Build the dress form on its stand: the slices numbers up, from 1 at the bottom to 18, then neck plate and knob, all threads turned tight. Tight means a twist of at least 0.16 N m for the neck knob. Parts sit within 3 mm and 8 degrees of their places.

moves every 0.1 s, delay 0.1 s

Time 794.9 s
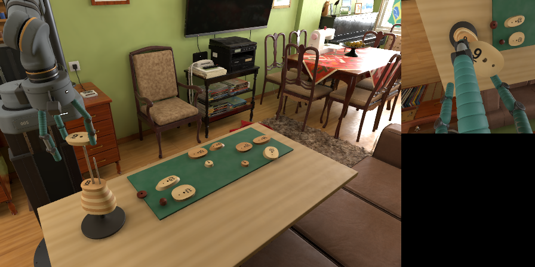C529 R410599399503599510529489595095e381509441

R500508501
R500507500
hold
hold
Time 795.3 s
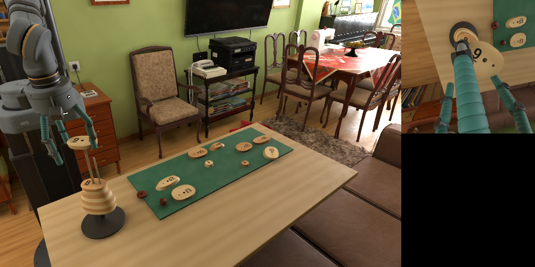C529 R410602399502599511529489595095e382509441

hold
R500507500
R500514500
R500520500
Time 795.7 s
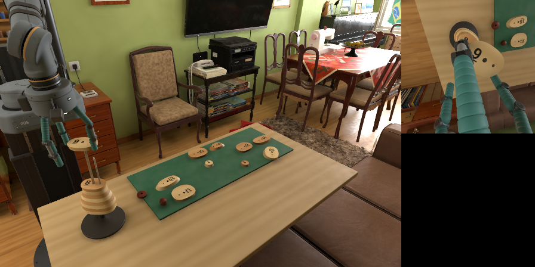C529 R410605399503599511529489595095e382510440

R500523500
R500525500
R500524500
R500520500
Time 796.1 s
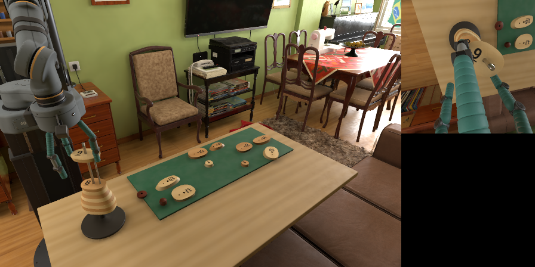C529 R410616399502599511529489595095e385513437

R500515500500500499500
R500509500504500498500
R500504500508499497500
R501503500511500496500
